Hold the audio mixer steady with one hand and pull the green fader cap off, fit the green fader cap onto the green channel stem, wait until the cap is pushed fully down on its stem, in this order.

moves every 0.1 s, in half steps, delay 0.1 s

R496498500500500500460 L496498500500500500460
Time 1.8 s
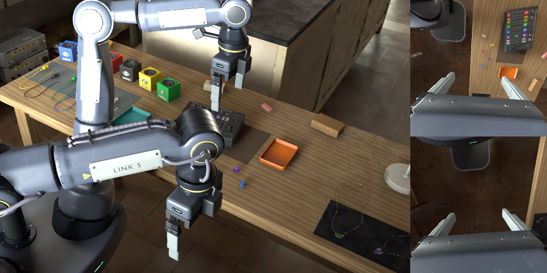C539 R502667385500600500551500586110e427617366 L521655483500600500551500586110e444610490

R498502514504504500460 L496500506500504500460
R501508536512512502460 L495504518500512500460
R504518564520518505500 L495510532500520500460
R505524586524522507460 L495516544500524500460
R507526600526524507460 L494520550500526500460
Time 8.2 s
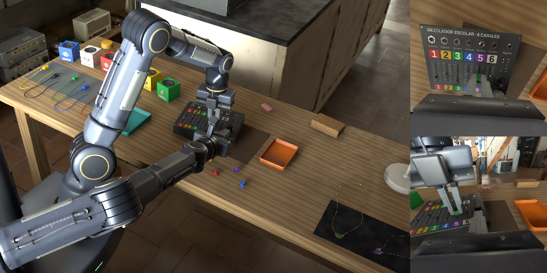C539 R527717528544528585589500454000e461678414 L517718539501600499595499468010e471618491

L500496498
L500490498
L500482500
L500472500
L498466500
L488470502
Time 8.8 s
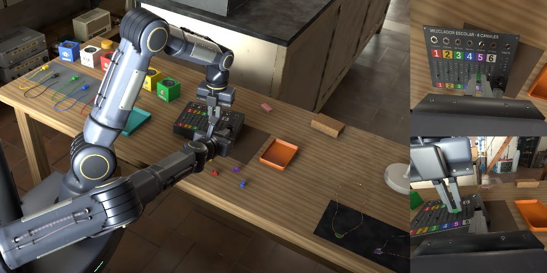C539 R527717528544528585589500454000e461678414 L517714539501600500595499468010e468616491

L474484503
L460492505
L454498504
L454504506
L462510505
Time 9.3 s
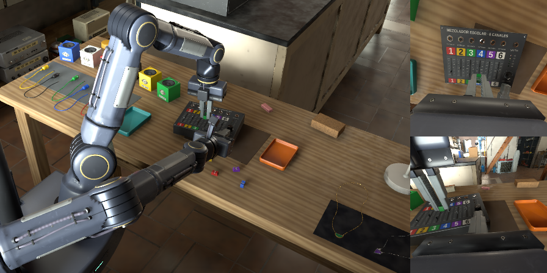C539 R527717528544528585589500454000e461678414 L508712540501600500595499468010e462614490

L472514503
L484514501
L492510500
hold
hold
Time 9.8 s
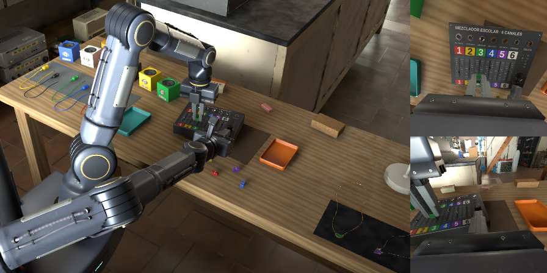C539 R527717528544528585589500454000e461678414 L504715540501600499595499468010e462614490

hold
hold
hold
L502500500
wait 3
L500502500
L500506500
L500508500
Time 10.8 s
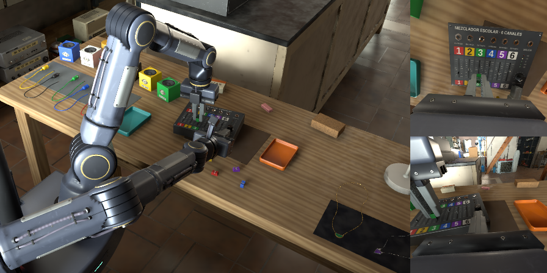C539 R527717528544528585589500454000e461678414 L504716541501600499595499468010e462614490

L500510498
L502512498
L502514498
L502516498
L502518496
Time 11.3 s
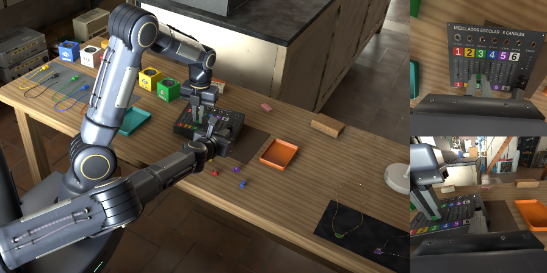C539 R527717528544528585589499454000e461678414 L504718541501600500595499468010e464615491

L502520496
L500520496
hold
hold
hold
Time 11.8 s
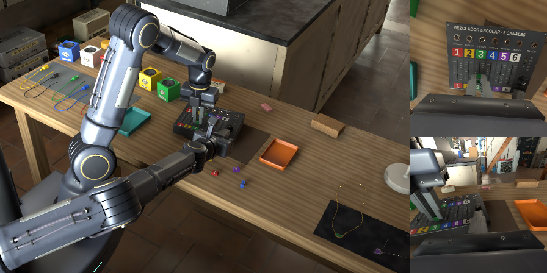C539 R527717527544528585589499454000e461678414 L504719541501600500595499468010e464615491

hold
hold
L502512496
L500504496498500500514
L502502496
L502502496500500500500
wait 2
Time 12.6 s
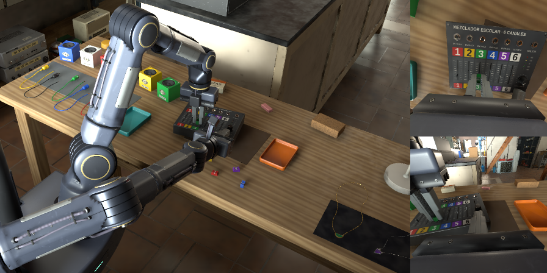C539 R527717528544528585589499454000e461678414 L504719541501600500595499468010e464615491

hold
R492526498 L498496500
R492518498 L498488500
R492506498 L498474500
R492492496 L498458500
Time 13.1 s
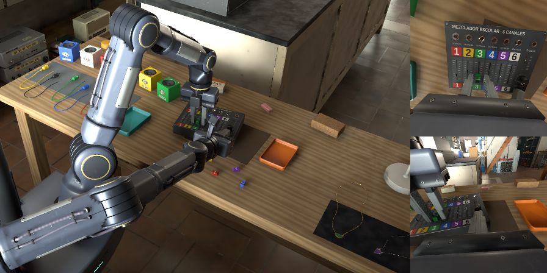C539 R527717528544529585589500455000e460677415 L505718541501600500595499468024e463614490

R492474492498500502530 L496444498500500500526
R485452471 L496434498
R474444451 L498430498
R468448441 L498436498
R466458441 L498446500
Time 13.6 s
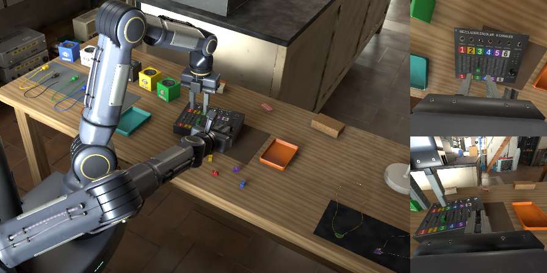C539 R523708521543530585589500454024e462665403 L505702541501600500595499468046e454611488

R472468451 L498460500
R481478465 L496474500
R489490484 L496486500
hold
hold
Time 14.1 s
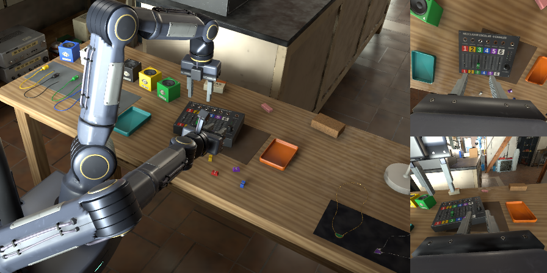C539 R519702512543530585589500454030e463660393 L504695541501600500595499468050e452611488

hold
hold
hold
L496500498
hold
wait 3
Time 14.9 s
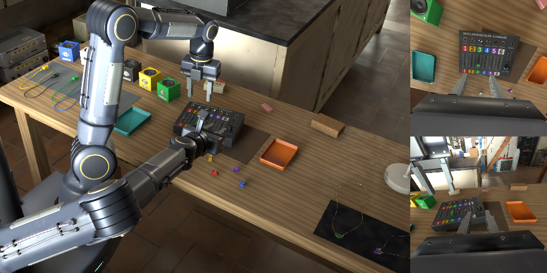C539 R519702512543530585589500455030e463660394 L504695541501600500595499468050e452610488

hold
hold
hold
hold
hold
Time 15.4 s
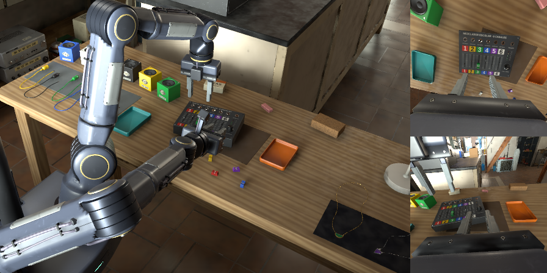C539 R519702512543530585589500455030e463660393 L504695541501600500595499468050e452610488

hold
hold
hold
hold
hold
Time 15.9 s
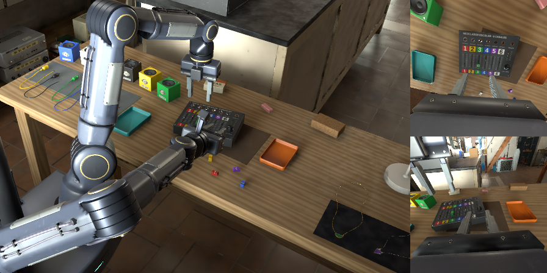C539 R519702512543531585589500455030e463660393 L504695541501600500595499468050e452610488

hold
hold
hold
hold
hold
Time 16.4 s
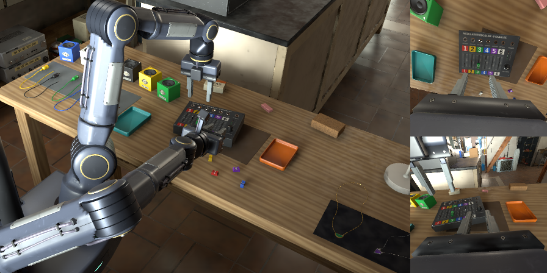C539 R519702512543530585589500455030e463660393 L504695541501600500595499468050e452610488

done
